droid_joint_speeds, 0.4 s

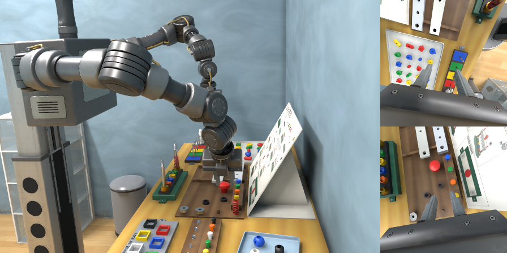R joints 94 31 -123 83 -33 24 -120, 592 -178 88, 0 50 -87, 100 0 0, 31. L joints 114 35 -125 112 -64 10 -107, 493 278 182, 0 0 -100, -100 0 0, 54. Torso joints 729. Base. Camera 687 -1191 502, -18 96 -23, 98 17 -6

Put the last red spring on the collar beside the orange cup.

[-0.06, -0.05, -0.12, -0.44, 0.06, 0.32, -0.21, 0.72, 0.00, 0.00, 0.00, 0.00, 0.00, 0.00, 0.00, 0.51, 0.000, 0.000, 0.000, 0.000]
